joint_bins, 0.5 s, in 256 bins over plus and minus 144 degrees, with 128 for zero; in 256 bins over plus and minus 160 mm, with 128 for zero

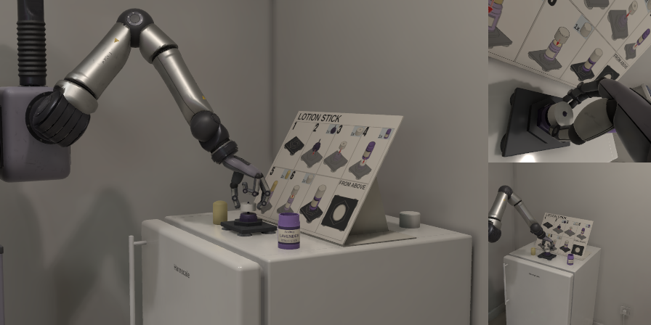R joints 143 -9 -32 124 -48 14 75, 441 -343 62, -1 -1 -100, 77 -64 0, 38, tips 12 14 105, 19 65 105, 5 65 105, -8 34 53. Torso joints 734. Base. Camera -403 -1760 320, 50 86 -10, 86 -51 0

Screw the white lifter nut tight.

126 142 123 115 88 153 113 120 128 128 128 128 128 128 128 128 128 128 128 128 128 128 128 128
